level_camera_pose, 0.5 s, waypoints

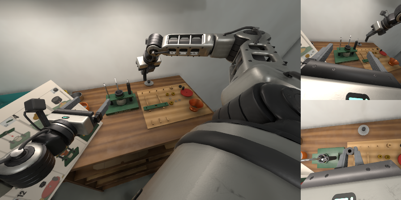R -32 292 536, -24 82 52, 91 0 42, 19. L -209 260 260, 10 17 98, 99 0 -10, 106. Base. Head -44 44. Camera 501, 0 69 72, 100 0 0
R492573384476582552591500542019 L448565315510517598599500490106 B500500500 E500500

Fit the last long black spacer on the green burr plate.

R462555365472582550587500549000
